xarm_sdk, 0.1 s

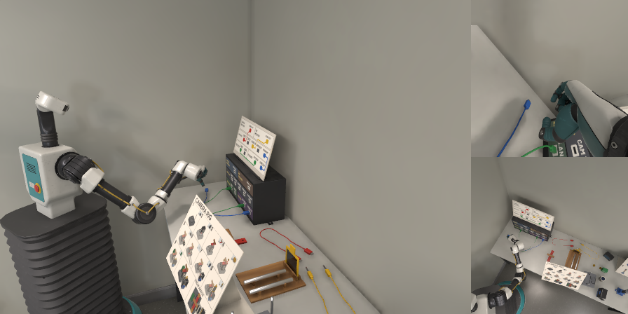R 636 -326 108, 56 -2 -83, 58 72 37, 21, tips 17 21 107, 17 72 108, 6 43 74, -10 40 66, -21 39 59. Base. Camera -580 -1407 824, 77 54 -33, 57 -82 -2
arm.set_servo_cartesian([635.5, -325.7, 107.8, 155.8, 24.3, 130.6])
arm.set_gripper_position(190)
arm.move_thumb(17.0, 21.3, 106.7)
arm.move_index(16.6, 72.1, 108.0)
arm.move_middle(6.4, 43.4, 73.8)
arm.move_ring(-9.9, 39.8, 66.0)
arm.move_little(-21.1, 39.1, 59.4)
base.move(0.0, 0.0, 0.0)

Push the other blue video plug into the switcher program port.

arm.set_servo_cartesian([637.1, -326.1, 105.1, 155.7, 22.4, 128.8])
arm.set_gripper_position(193)
arm.move_thumb(16.9, 21.3, 106.7)
arm.move_index(16.5, 72.6, 108.1)
arm.move_middle(6.4, 43.3, 73.2)
arm.move_ring(-9.9, 39.8, 66.1)
arm.move_little(-20.8, 39.1, 59.4)
